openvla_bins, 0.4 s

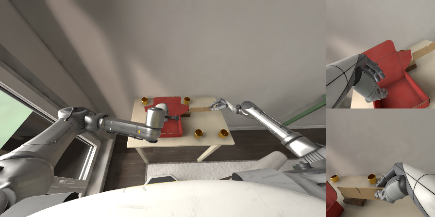R 363 -3 817, -75 36 55, 2 -82 57, 0, tips 17 44 135, 26 58 136, 7 59 135, -11 47 60. L 19 51 676, 19 53 83, 4 84 -55, 27, tips 15 -29 135, 25 -72 136, 7 -73 136, -11 -43 71. Base. Head -6 53. Camera 799, 0 -60 -80

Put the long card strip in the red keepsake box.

87 168 98 128 128 128 0 128 128 128 128 128 128 128 128 128 128 128 128 128 128 128 128 128 128 68 128 128 128 128 128 128 128 128 128 128 128 128 128 128 128 128 128
